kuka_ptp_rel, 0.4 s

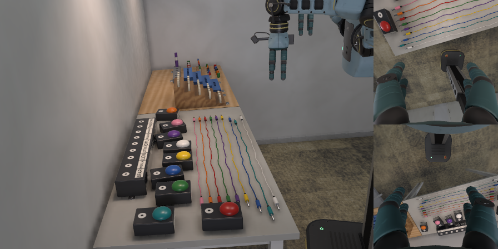R joints 132 29 -85 114 134 -97 0, 282 -42 486, 0 0 -100, 0 100 0, 112, tips 19 -66 131, 19 66 131, -19 66 131, -19 -66 131. L joints -7 116 24 117 120 -91 124, 380 327 403, 0 0 -100, 0 -100 0, 112, tips 19 66 131, 19 -66 131, -19 -66 131, -19 66 131. Torso joints 841. Base. Camera 352 1518 705, 28 -88 -38, -96 -27 -8

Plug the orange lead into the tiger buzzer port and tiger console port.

R: PTP_REL {A1 -2.92, A2 -1.59, A3 -0.36, A4 -1.71, A5 0.03, A6 -3.61, A7 -6.86}
R: GRIP(89.0)
R: SET_thumb({thumb_x 0.0, thumb_y 14.0, thumb_z 0.4})
R: SET_index({index_x 0.0, index_y -13.4, index_z 0.4})
R: SET_middle({middle_x 0.0, middle_y -13.4, middle_z 0.4})
R: SET_ring({ring_x 0.0, ring_y 13.4, ring_z 0.4})
L: PTP_REL {A1 1.51, A2 -3.36, A3 -3.06, A4 1.33, A5 -3.33, A6 -0.12, A7 -0.53}
L: GRIP(89.5)
L: SET_thumb({thumb_x 0.0, thumb_y -14.1, thumb_z 0.5})
L: SET_index({index_x 0.0, index_y 13.6, index_z 0.4})
L: SET_middle({middle_x 0.0, middle_y 13.6, middle_z 0.4})
L: SET_ring({ring_x 0.0, ring_y -13.5, ring_z 0.4})
